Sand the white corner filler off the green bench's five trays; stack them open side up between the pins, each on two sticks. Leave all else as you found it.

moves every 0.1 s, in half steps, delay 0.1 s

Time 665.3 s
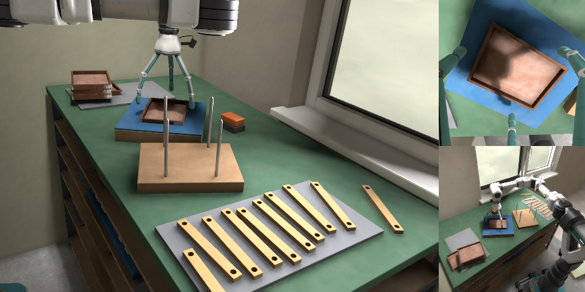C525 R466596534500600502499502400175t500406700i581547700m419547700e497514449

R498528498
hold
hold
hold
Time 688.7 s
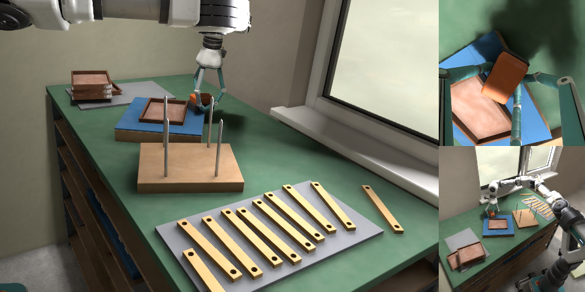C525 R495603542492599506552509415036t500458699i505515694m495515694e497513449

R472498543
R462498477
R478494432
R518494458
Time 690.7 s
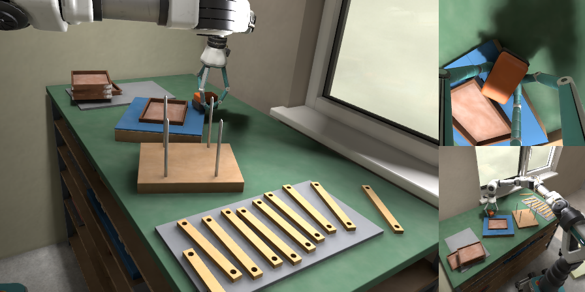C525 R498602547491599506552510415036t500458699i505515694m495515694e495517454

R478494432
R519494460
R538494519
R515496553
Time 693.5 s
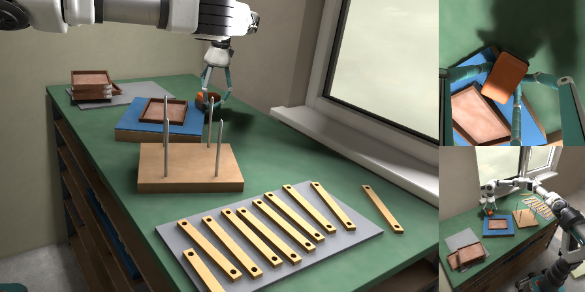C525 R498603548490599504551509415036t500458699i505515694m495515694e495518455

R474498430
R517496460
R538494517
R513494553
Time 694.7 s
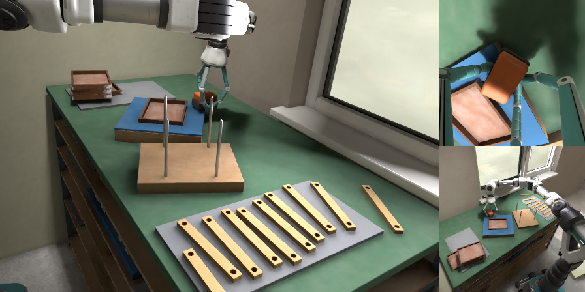C525 R497603548490599504552509415036t500458699i505515694m495515694e495518455

R478496432
R519494460
R538494517
R513494553
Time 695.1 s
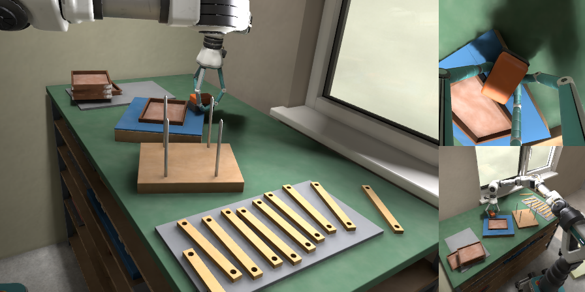C525 R495602542491599505552509415036t500458699i505515694m495515694e496513450

R473498539
R460498478
R478496432
R519496460
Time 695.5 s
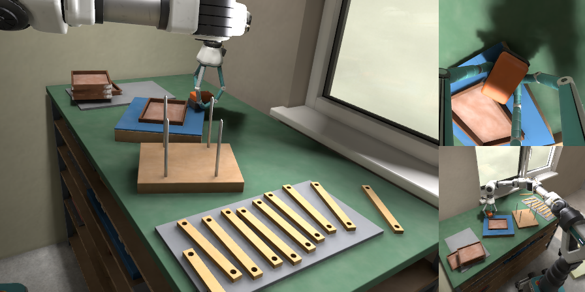C525 R494603547491599505552509415036t500458699i505515694m495515694e495518455

R538494517
R513494551
R473498539
R460498478
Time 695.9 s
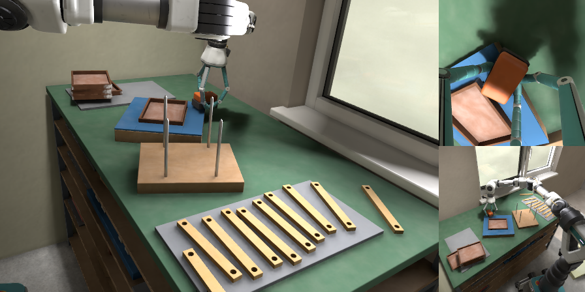C525 R497603548490599504552509415036t500458699i505515694m495515694e495518455

R480496432
R519496460
R538494519
R513494553
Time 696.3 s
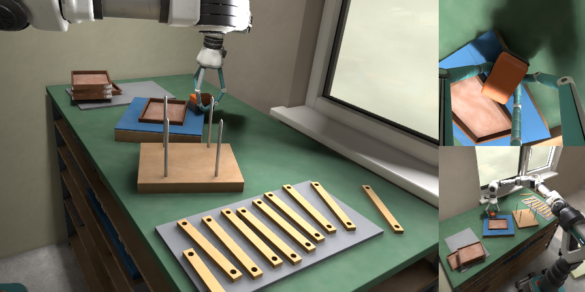C525 R495602543491599505552509415036t500458699i505515694m495515694e496513450

R473498539
R460496476
R478494432
R519494460
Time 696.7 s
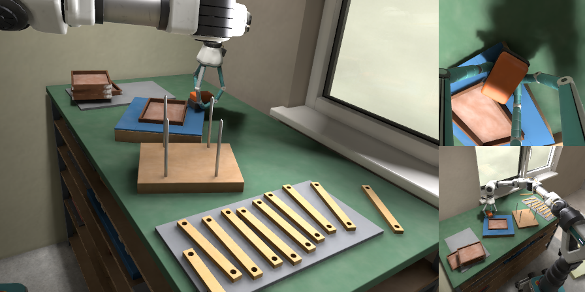C525 R494603547491599504552509415036t500458699i505515694m495515694e495519455

R538494519
R513496553
R473500539
R460498476
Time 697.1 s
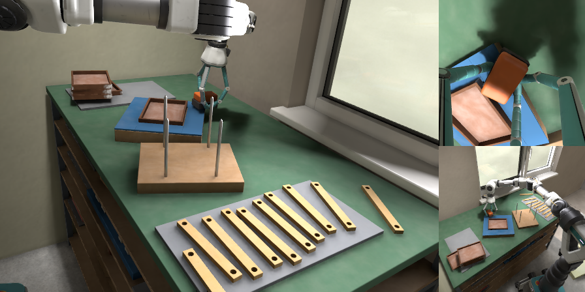C525 R497603548490599504552509415036t500458699i505515694m495515694e495518455

R478494430
R513494445
R529494491
R512496527
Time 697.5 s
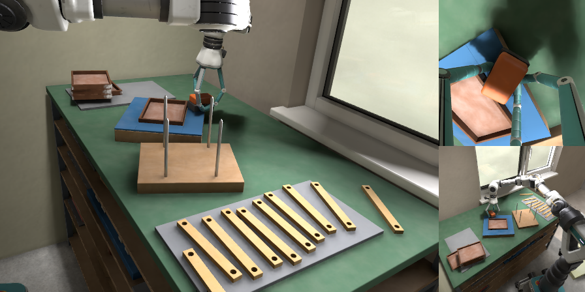C525 R495602541491599505552509415036t500458699i505515694m495515694e496513450

R484498526
R469498489
R476496460
R510496475
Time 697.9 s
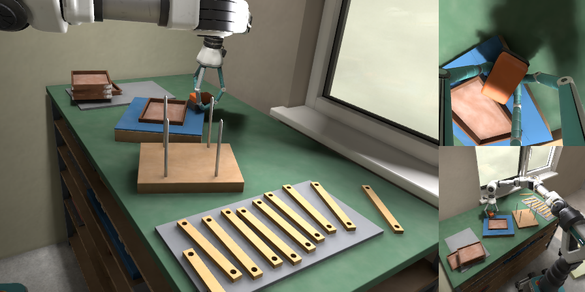C525 R494603544491599505552509415036t500458699i505515694m495515694e496516453

R529494505
R515494529
R486496523
R469498491
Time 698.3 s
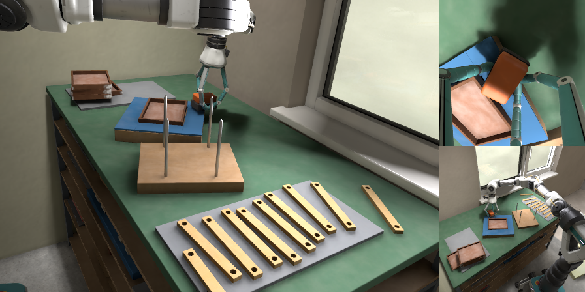C525 R497603545490599504552509415036t500458699i505515694m495515694e496515452

R478498462500502500500
R529496467500514500500
R569494488498522502500
R573494506496522502500
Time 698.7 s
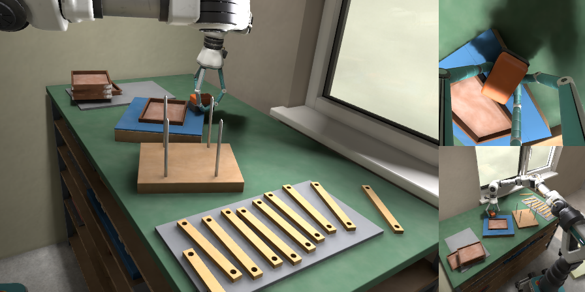C525 R496603541491599505549509413036t500458699i505515694m495515694e496512450

hold
hold
hold
hold
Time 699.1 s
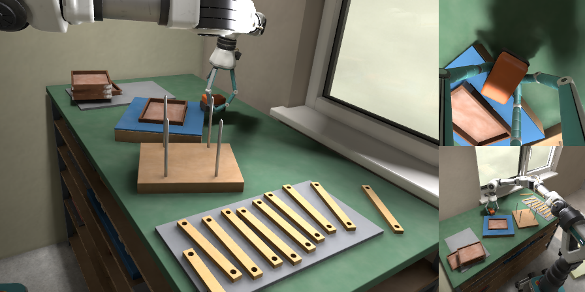C525 R504603543490599504542508410036t500458699i505515694m495515694e496515452

hold
R482496520502486500500
R461496538504476500500
R435496542504476500500
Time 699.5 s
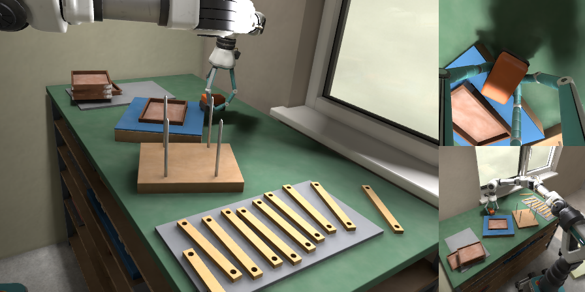C525 R503602544489599504545508411036t500458699i505515694m495515694e496516452

R424496527
R443496473
R474498432
R516496458
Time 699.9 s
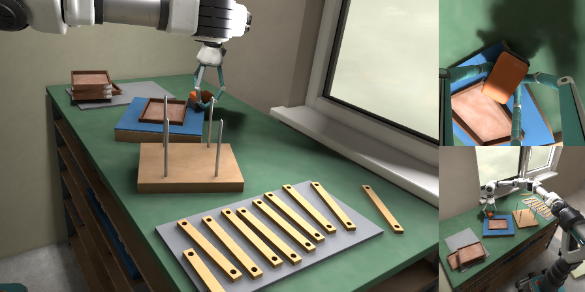C525 R494603547490599504552509415036t500458699i505515694m496515694e495519455

R536494517
R513494551
R473500539
R462498477
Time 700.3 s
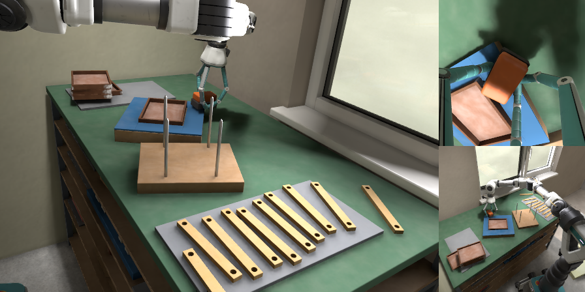C525 R496603548489599504552509415036t500458699i505515694m496515694e495518455

R480496432
R517494460
R536494517
R513494551
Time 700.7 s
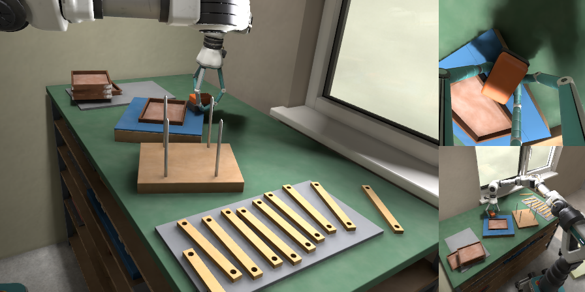C525 R495602542490599505552509415036t500458699i505515694m496515694e496513450

R473500537
R462498477
R478496432
R517494460
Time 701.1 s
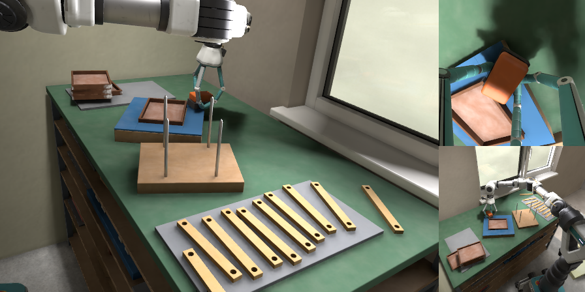C525 R494603546490599504552509415036t500458699i505515694m496515694e495519455

R536494517
R513494551
R473500539
R462498477
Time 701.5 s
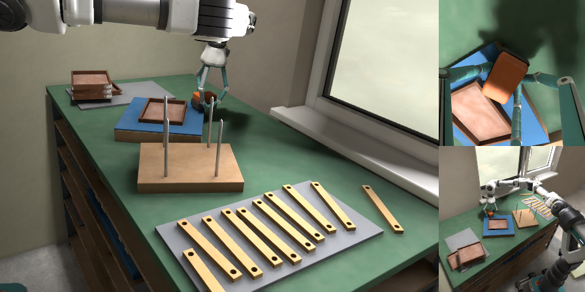C525 R496603548489599504552509415036t500458699i505515694m496515694e495519455

R478496432
R516494458
R538492517
R513494551
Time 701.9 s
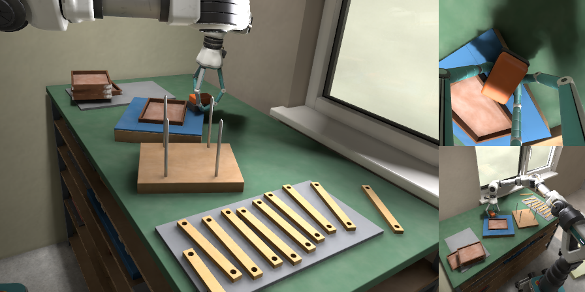C525 R495602542490599505552509415036t500458699i505515694m496515694e496513450

R473500539
R462498475
R481496427500502498500
R532496437498512500500
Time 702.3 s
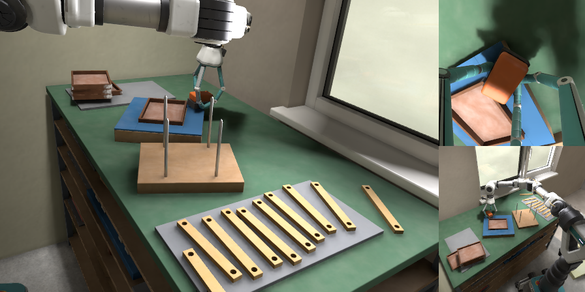C525 R494603546490599504552509415036t500458699i505515694m496515694e495520455

R568494476498522500500
R569494506498522500500
R543496510
R516496501
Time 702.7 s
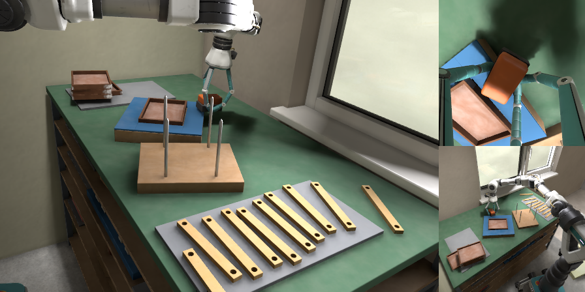C525 R502603542490599504544508410036t500458699i505515694m496515694e496513451

hold
hold
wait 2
R482494522502486502500
R464494543502476502500
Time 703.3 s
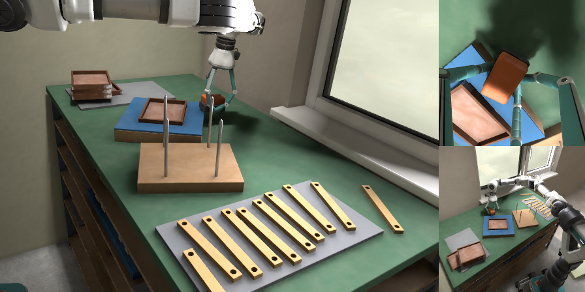C525 R503603542490599504542508410036t500458699i505515694m496515694e496514451

R438496550502476502500
R426498531
R443498473
R474498432
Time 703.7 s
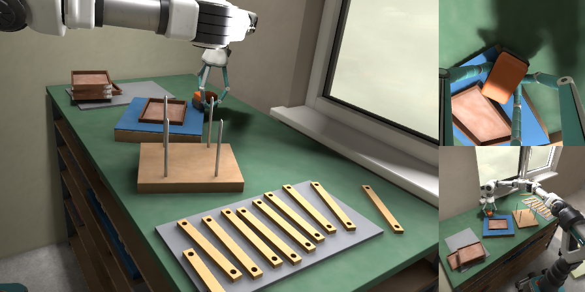C525 R496603549489599503552509415036t500458699i505515694m496515694e494522457

R517496460
R536492517
R513494551e483578552
R473498539
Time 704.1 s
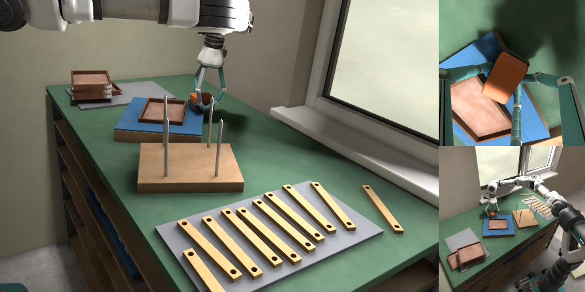C525 R496602544489599504553509416036t500458699i505515694m496515694e496516453

R462498477
R480496432
R519496460
R538494517
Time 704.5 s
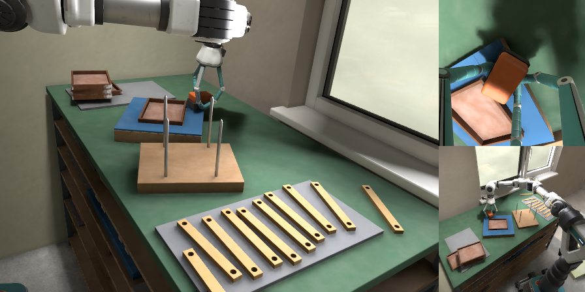C525 R493603545489599504552509415036t500458699i505515694m496515694e496517453

R513494551
R473498539
R462498475
R481496427500502498500
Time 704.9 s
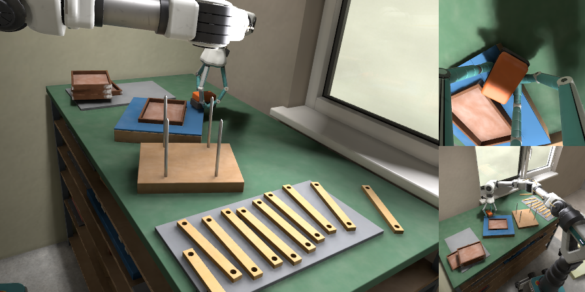C525 R495603549488599503553509416036t500458699i505515694m496515694e494523457

R532496437500512498500
R568494476500522500500
R569494508500522500500
R543498510
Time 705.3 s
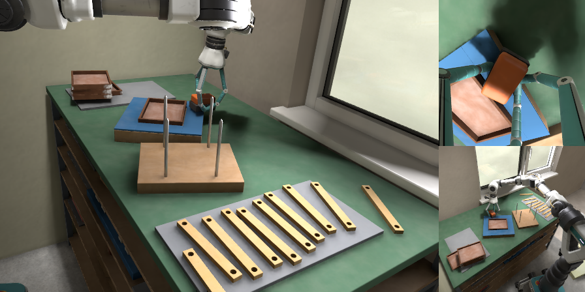C525 R497602541490599504548509413036t500458699i505515694m496515694e496512450

hold
R504494498
hold
hold
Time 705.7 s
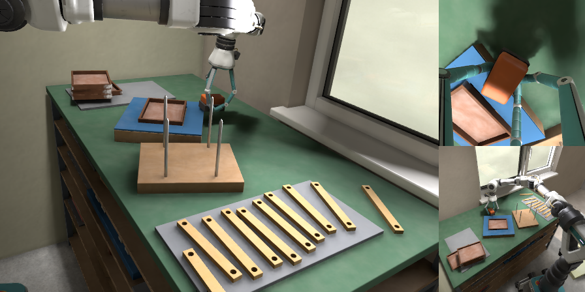C525 R503603543490599504543508410036t500458699i505515694m496515694e496515452

R478496520500488500500
R455494540500476502500
R436496544500476502500
R434496528
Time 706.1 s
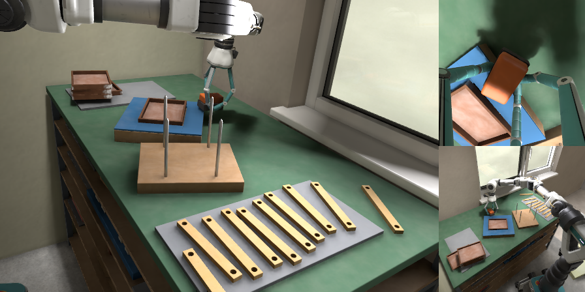C525 R501602545489599504548509413036t500458699i505515694m496515694e495519454

R451496488
R472498458
R508496473
R525496506
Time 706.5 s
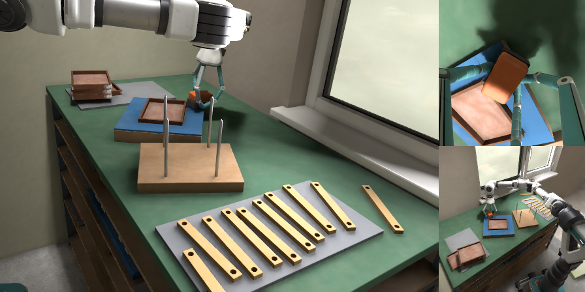C525 R493603547489599503553508415036t500459699i505515694m496515694e495521455

R513494529
R486496523
R471498491
R480498460502502498500
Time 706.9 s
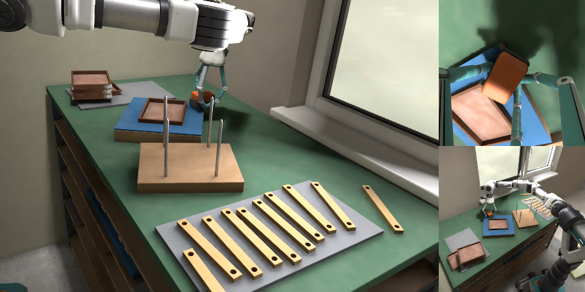C525 R495603549488599503553509416036t500458699i505515694m496515694e494524457

R528496451500512498500
R565494460500522500500
R570492478500520500500
R545494490500514500500
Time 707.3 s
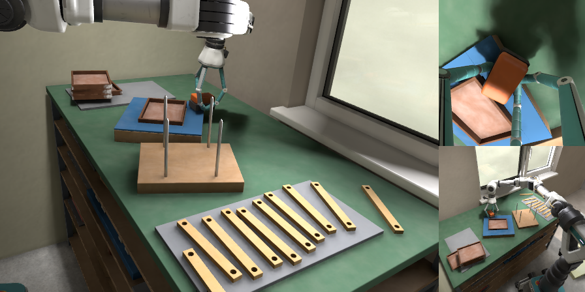C525 R497603544489599503549508413036t500458699i505515694m496515694e496516452

hold
R504496496
hold
hold
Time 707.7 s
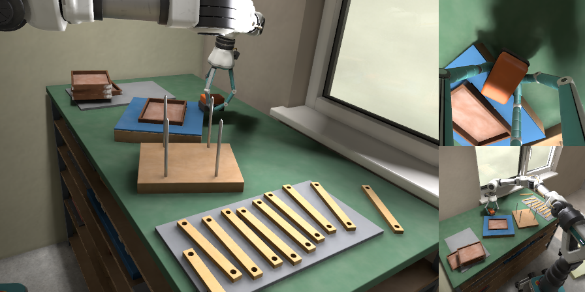C525 R503602543489599504543508410036t500458699i505515694m496515694e496515452

hold
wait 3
R488486503500494498500
R477476510500488498500
R454466524500478498500
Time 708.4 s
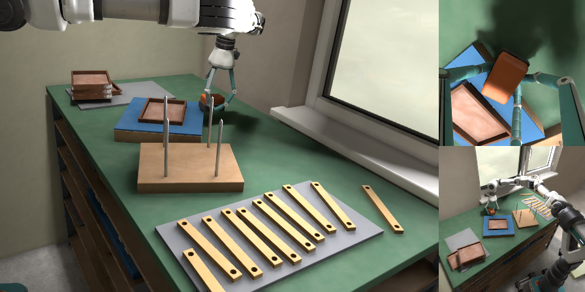C525 R503602543490599504544508410036t500458699i505515694m496515694e496515452

R437466538500472498500
R424474549500464496500
R415482558498460496500
R411488562497456494500
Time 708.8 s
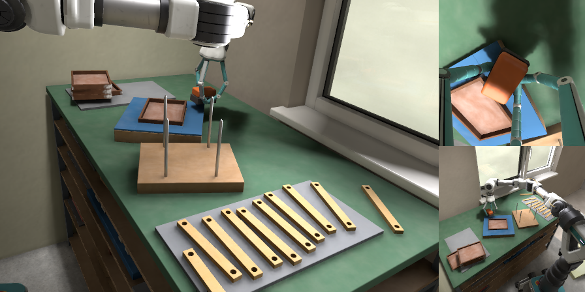C525 R495598548490600502556507418036t500458699i505515694m496515694e494523457

R407492563497456494500
R407494561499456494500
R409498556500458496500
R416508544500460496500
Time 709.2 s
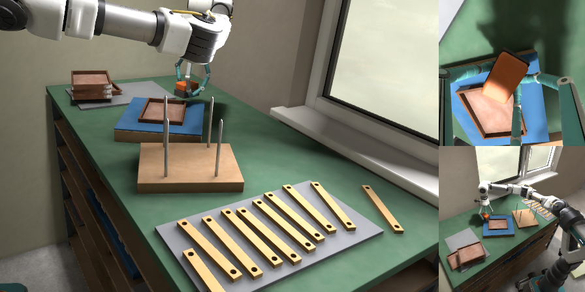C525 R480597558493600499575504434036t500458699i505515694m496515694e487534470

R424516531500464496500
R441522511500470496500
R456522498500480498500
R475516492500488500500
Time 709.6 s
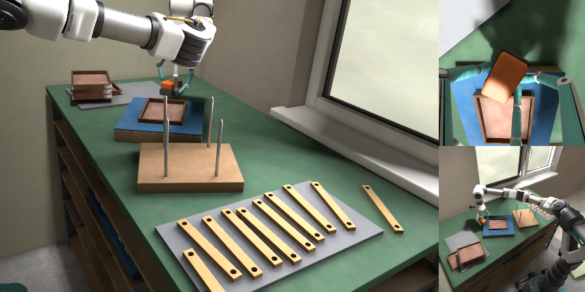C525 R468599565496600497587502452036t500458699i505515694m496515694e482538478

R487508493
hold
hold
hold
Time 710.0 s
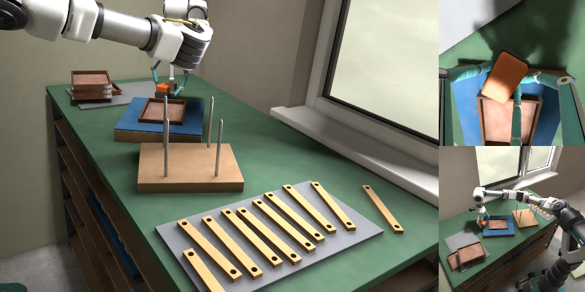C525 R465602564496600496590502456036t500458699i505515694m496515694e481539479

R534496499500508500500
R568494502500516500500
R597494503498522500500
R599494501498522500500
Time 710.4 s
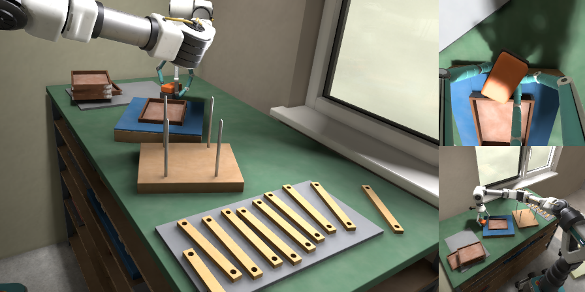C525 R471602564496600496588502452036t500458699i505515694m496515694e482539478

R575496483
R541496466500508500500
R493498463
R460498476
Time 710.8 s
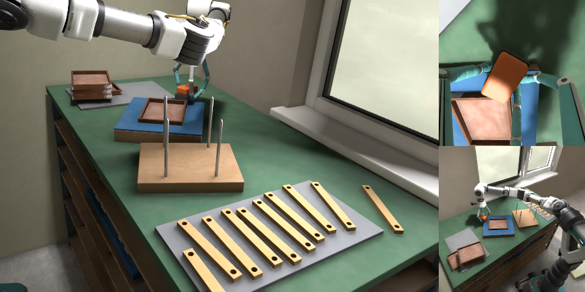C525 R483602562495600496583502445036t500458699i505515694m496515694e484536476

R472498504
R504496524i483482491m508480493
R525492510
R521494486
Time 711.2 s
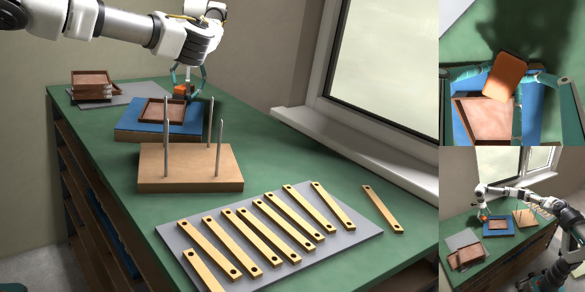C525 R481602563495600496583502444036t500458699i506515694m497515694e484537475

R488498473i486481491m511478492
R462500479
R476498504
R506496522i483482491m507479493
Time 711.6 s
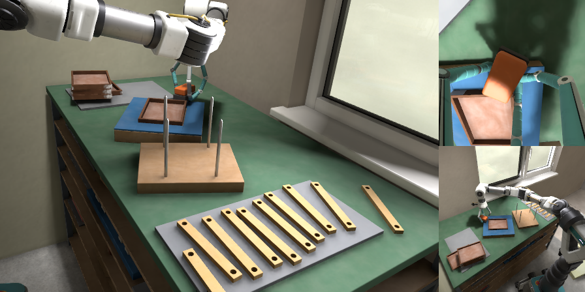C525 R480602561495600496583502445036t500458699i507514694m499515693e485536474

R527492510
R521494486i485481491m510478492
R488498473
R462498479i487481492
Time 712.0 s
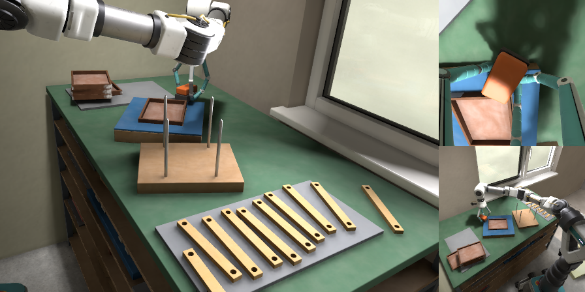C525 R482602562495600496583502445036t500458699i505515694m496515694e484536476

R476498504
R506496524i484482491m507478493
R525492510
R523494486i486482492m510478493
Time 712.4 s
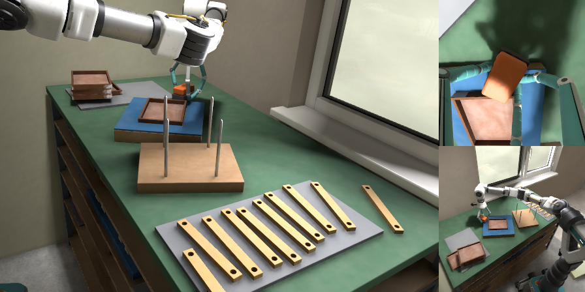C525 R481602563495600496583502445036t500458699i505515694m497515694e484536475

R488498473
R462500479
R474498506
R504496524i484482491m507478493
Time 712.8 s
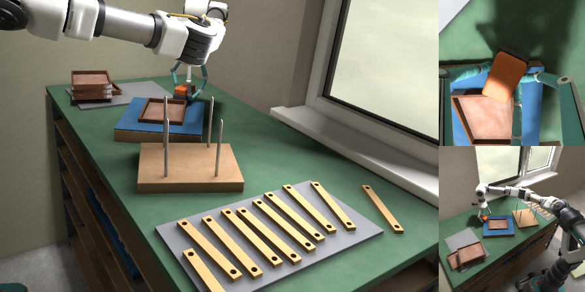C525 R480602561495600496583502445036t500458699i507514694m498515694e485536474

R527492510
R523494486m509477492
R489498471
R462500477
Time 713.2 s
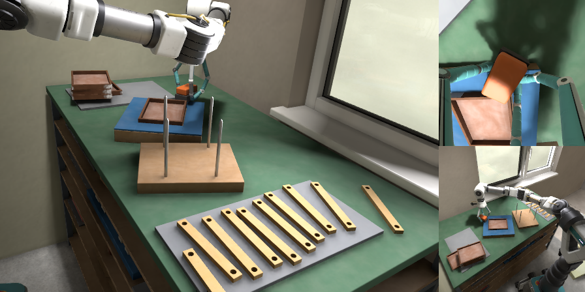C525 R482602562495600495583502445036t500458699i505515694m496515694e484536476

R474498506
R504496524
R525492512
R523492486
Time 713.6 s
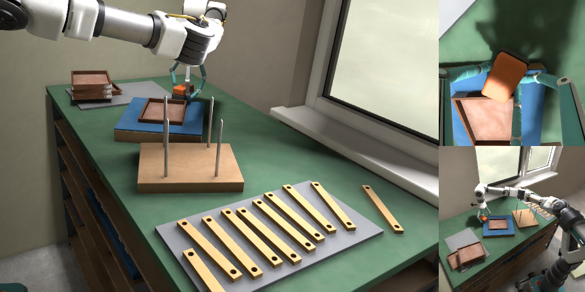C525 R480602563495600496583502445036t500458699i505514694m497515694e484536476

R489498471
R462500477
R474498506
R504496524m507477493
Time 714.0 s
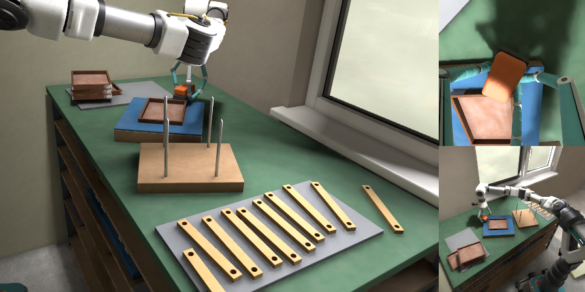C525 R480602561495600496583502445035t500458699i506514694m498515693e485535474

R527492512
R523494486i487482492m509476492
R489498471
R460500478
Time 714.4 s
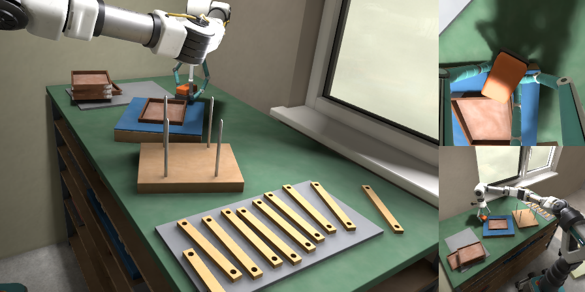C525 R482602562495600495583502445035t500458699i505514694m496515694e484536476

R457498508
R466498529i484483491m506476493
R462494529500494500500
R447494515502486498500i487482492m509475492
